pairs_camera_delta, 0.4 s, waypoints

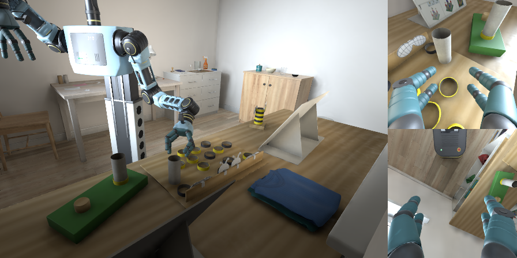R -599 -242 671, -3 92 39, 95 15 -28, 112, tips 19 -66 131, 19 66 131, -19 66 131, -19 -66 131. L -67 88 827, -23 86 -47, -96 -13 24, 58, tips 19 37 131, 19 -37 131, -19 -37 131, -19 37 131. Base. Camera 478, 3 -92 -39

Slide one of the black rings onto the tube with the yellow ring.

R: rotation rx=-0.1 ry=+0.0 rz=+0.0 | L: position x=+134 y=-26 z=+67 rotation rx=+0.4 ry=-14.4 rz=-6.3 grip=+1 thumb thumb_x=+0 thumb_y=+0 thumb_z=+0 index index_x=+0 index_y=+0 index_z=+0 middle middle_x=+0 middle_y=+0 middle_z=+0 ring ring_x=+0 ring_y=+0 ring_z=+0
